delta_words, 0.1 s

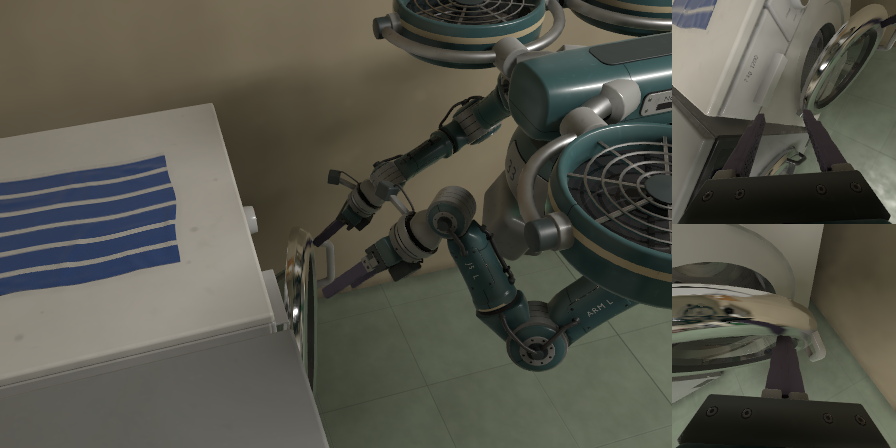R -60 1022 1080, -63 77 6, 29 17 94, 0. L -6 778 720, -65 75 12, 60 41 69, 56. Camera 1595, -2 67 74, 100 2 0

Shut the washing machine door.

R left 41 away 3 tipleft 1 L right 0 tipaway 0 open 23
